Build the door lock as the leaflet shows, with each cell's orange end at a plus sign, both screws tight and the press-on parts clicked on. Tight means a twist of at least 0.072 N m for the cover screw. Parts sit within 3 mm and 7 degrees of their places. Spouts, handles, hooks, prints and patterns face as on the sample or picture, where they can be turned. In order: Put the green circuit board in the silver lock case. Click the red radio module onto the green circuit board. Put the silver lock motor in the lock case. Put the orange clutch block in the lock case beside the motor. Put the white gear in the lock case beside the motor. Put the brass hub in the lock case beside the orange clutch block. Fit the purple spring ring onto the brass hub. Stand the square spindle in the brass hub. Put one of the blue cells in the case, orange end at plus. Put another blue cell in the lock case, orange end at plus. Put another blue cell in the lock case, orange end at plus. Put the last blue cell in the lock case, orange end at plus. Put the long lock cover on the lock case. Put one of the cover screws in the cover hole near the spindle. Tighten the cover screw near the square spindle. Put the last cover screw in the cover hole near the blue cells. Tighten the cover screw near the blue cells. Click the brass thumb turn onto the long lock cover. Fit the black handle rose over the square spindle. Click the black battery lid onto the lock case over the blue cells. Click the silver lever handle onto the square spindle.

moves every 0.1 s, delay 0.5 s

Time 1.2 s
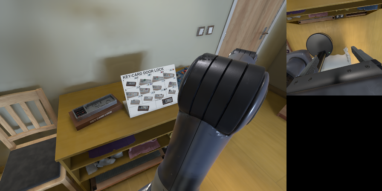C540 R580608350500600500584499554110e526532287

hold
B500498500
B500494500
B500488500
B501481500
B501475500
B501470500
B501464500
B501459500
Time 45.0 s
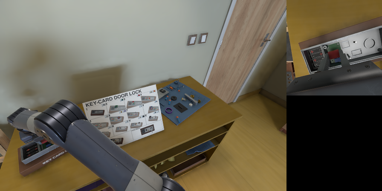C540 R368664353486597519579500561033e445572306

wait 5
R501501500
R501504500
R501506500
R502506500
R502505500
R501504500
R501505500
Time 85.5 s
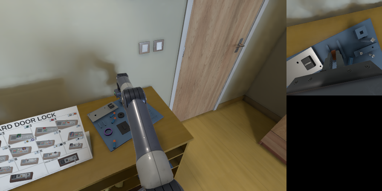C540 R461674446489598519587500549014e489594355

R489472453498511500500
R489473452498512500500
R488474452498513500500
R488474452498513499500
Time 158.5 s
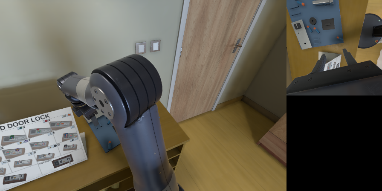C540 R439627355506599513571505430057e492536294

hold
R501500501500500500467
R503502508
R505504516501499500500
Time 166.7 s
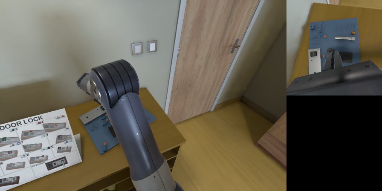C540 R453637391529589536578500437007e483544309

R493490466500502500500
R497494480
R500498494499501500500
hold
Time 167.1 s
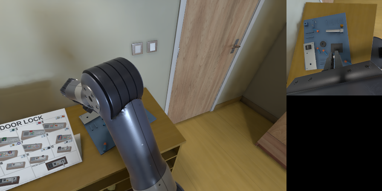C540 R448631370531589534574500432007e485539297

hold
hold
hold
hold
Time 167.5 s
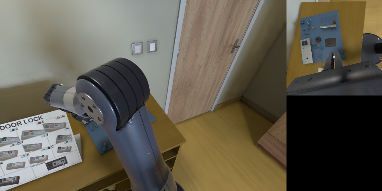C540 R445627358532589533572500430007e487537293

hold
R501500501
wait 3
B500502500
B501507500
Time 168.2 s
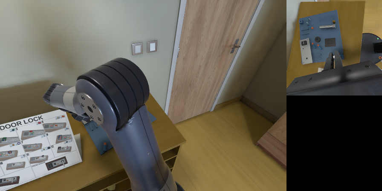C540 R445627358532589532571500430007e486537293

B503514500
B504522500
B505530500
B506537500
B507542500
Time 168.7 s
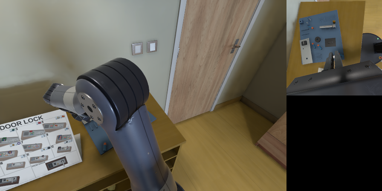C540 R445627358532589532571500430007e485537293

B508548500
R500499499 B509553500
B510559499
B510562499
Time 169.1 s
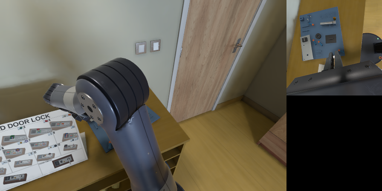C540 R445627358532589532571500430007e486537293

B511565500
B511568500
B511569500
B512570500
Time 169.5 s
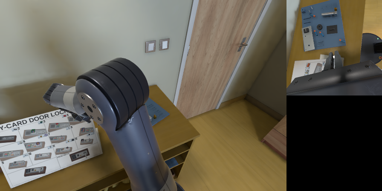C540 R445627358532589532571500430007e483537292

B512570500
B512569499
B511567499
B511564500
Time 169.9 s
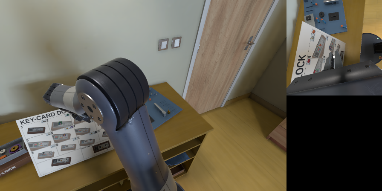C540 R445627358532589532571500430007e483537291

B510561500
B509557500
B509552500
B508545500
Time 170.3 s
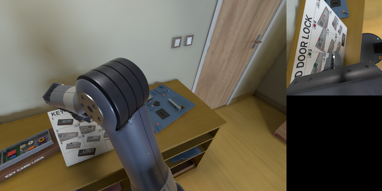C540 R445627358532589533571500430007e483537292

B507540500
B505534500
B504527500
B503519500
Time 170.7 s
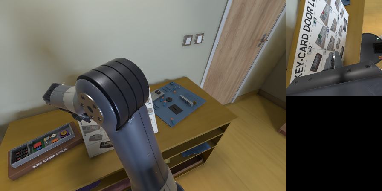C540 R445627358532589533571500430007e485537292

B502511500
hold
hold
R500499500
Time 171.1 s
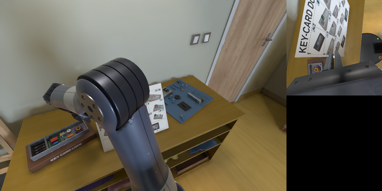C540 R445627358532589533571500430007e486537293

R493500498
R486501496500501500500
R476504499500502500500
R467508503500503500500
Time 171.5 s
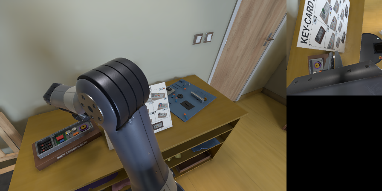C540 R445627358532589532571500430007e487537293

R464514512500503500500
R464518520500504500500
R467521526501504500500
R470523529501504501500
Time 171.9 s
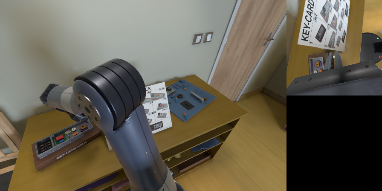C540 R442627358532589532571500430007e484538294

R473525529501504501500
R475526528501504500500
R482526522
R489525514500501501500
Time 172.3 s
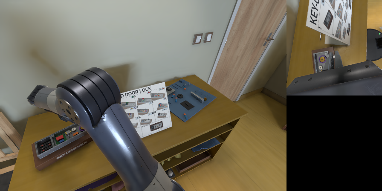C540 R425634364535589530566499425007e467550304

R495520507500501501500
R499514502
R501507500
hold
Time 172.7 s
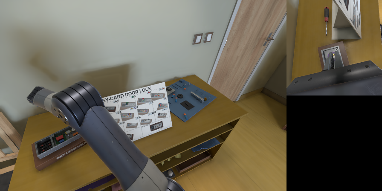C540 R413646376537588529562500421007e455566314

hold
hold
hold
hold
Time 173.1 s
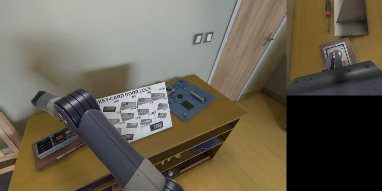C540 R411654379537589528561500421007e453570316

hold
R501498499
hold
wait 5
R502501499
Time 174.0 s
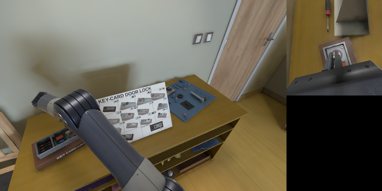C540 R411654379537589528561500421007e453570316

R502502499
R502503500
R502503500
R502503500
R501503499
R501503499
R501502499
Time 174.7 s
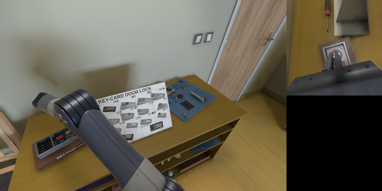C540 R411655379537589528561500421007e452571316

R501501500
hold
hold
hold
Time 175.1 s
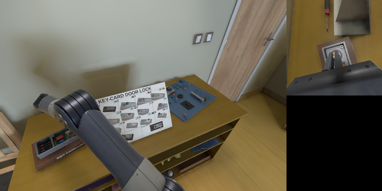C540 R411657379537589528561500421007e452571316

R501500499
R501502499
R502504500
R502504500
R501504500
R501504499
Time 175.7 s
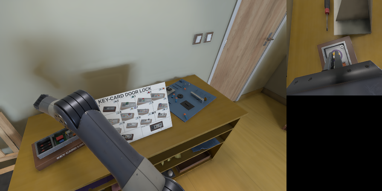C540 R411658379537589528561500421007e452571316

R501504499
R501503500
hold
hold
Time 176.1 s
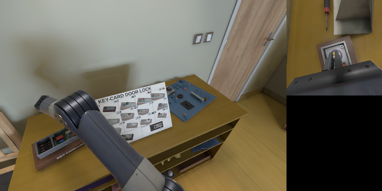C540 R411660379537589528561500421007e451572317

R502500500500500500510
R502500500500500500507
hold
R501498499
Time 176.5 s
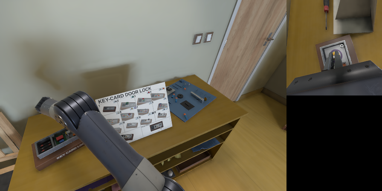C540 R411662379537589528561500421007e451573317

hold
hold
hold
hold
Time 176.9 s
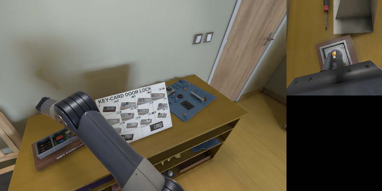C540 R411662379537589528561500421014e451573317

hold
hold
R501493500500500500517
R501485499
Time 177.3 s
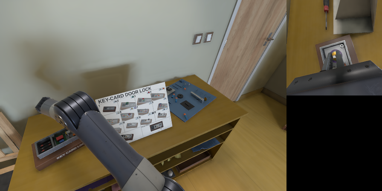C540 R411662379537589528561500421014e451573317

R503475497
R507469492499499500500
R518473479498497500500
R529481466497495500500
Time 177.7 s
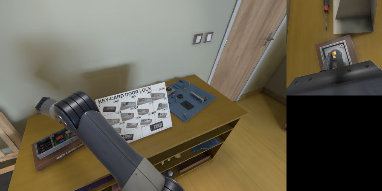C540 R411661379537589528561500421015e451573317

R534489460496495501500
R535495459496495501500
R539499461495494501500
R543500466495493501500
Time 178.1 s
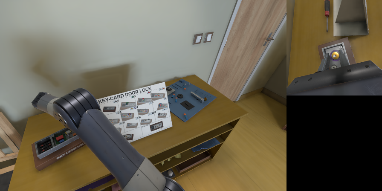C540 R413651376536589528562499422031e456564312

R548500478495493500500
R552500488495493500500
R554500500495493501500
R553499510495493501500
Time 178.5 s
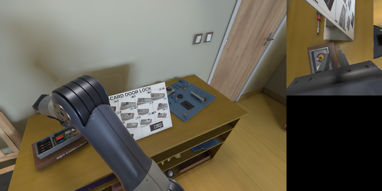C540 R427647359533591526569496427031e469548302

R551499517494492501500
R550499520494491501500
R550500522495491501500
R550500522496492502500
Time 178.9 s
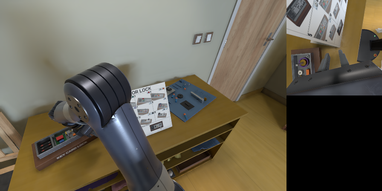C540 R445647350530593523575492435031e481540297

R549499521496492502500
R550499522495491501500
R550500523495490501500
R549500522496490502500
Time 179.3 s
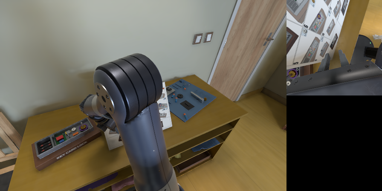C540 R470647358524595519584489447031e496535297

R548499522496491502500
R549499522496491502500
R550500522496490502500
R549500522497491502500
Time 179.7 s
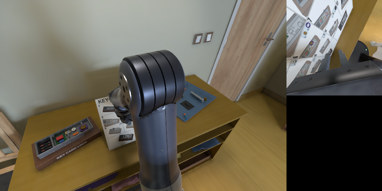C540 R492647367519597514591488459031e504535299

R548500522497491502500
R548500522497491502500
R549500522497491502500
R549501522497492502500
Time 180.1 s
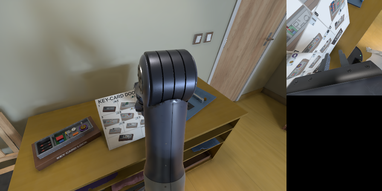C540 R514647376513599511596490473031e512537305

R549504523497492502500
R547509523498492502500
R544516523498492501500
R541522523498493501500
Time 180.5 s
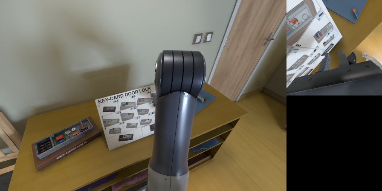C540 R536647386508599507599493487031e521541314

R536529523498494502500
R531535521499494502500
R523536516499495501500
R515534511500496501500
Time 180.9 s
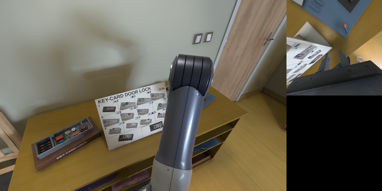C540 R557650395504600503600496500031e532550326

R507526506
R502518501
R499508499500500500500
R499502499
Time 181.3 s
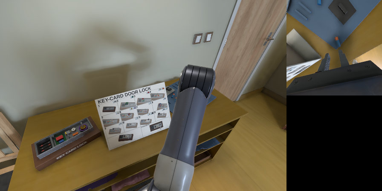C540 R573664405501600500600499510031e542566338

hold
hold
hold
hold
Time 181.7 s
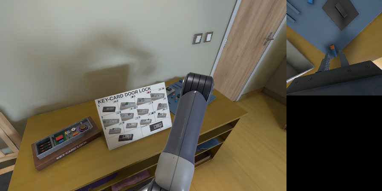C540 R576674407500600500599500512031e545571341

hold
R498499499
hold
hold
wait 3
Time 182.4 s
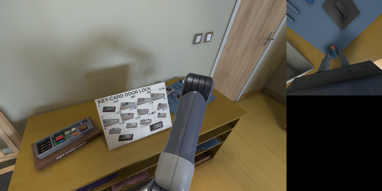C540 R575675407500600500599500512031e545572342

hold
R500502499
R500505499
R499507499
R499507499
R499507499
R500507499
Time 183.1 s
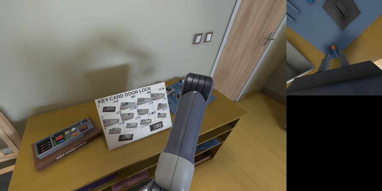C540 R575675407500600500599500512031e545572342

R500506499
R500505499
R500503499
R500501499
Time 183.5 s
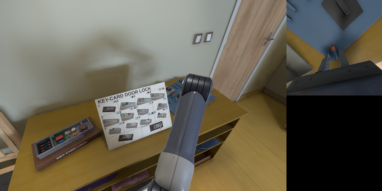C540 R575678407500600500599501512031e545573342

hold
hold
R499499499500500499491
hold
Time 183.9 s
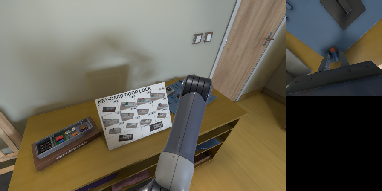C540 R575681407500600500599500512031e546575343

R499499500500500500491
hold
R500500499500500500493
hold
hold
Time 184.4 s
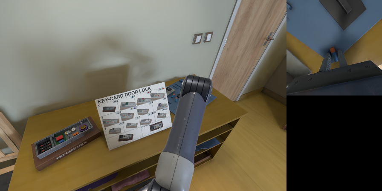C540 R575681407500600500599500512022e545575343

hold
R500500499500500500494
hold
hold
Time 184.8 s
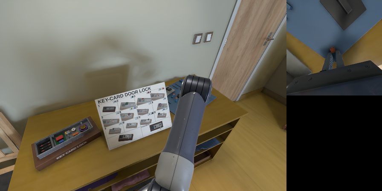C540 R575681407500600500599500512013e545575344

R500493499
R500486499
R499475498
R497466494500502500500
R491463481500503500500
R484464468500504500500
R477471460500505500500
R471479458499506500500
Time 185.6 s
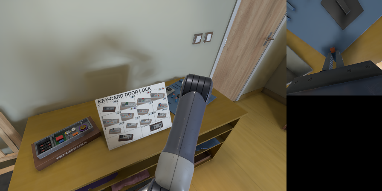C540 R575677407500600500599500512013e545573343

R464485460499506500500
R459490465499506500500
R455494469499507500500
R452496472499507500500
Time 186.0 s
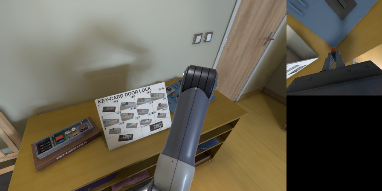C540 R568661395500600500600500506013e539556330

R450498475499507500500
R449499476500507500500
R449500477500507500500
R450500477499508500500
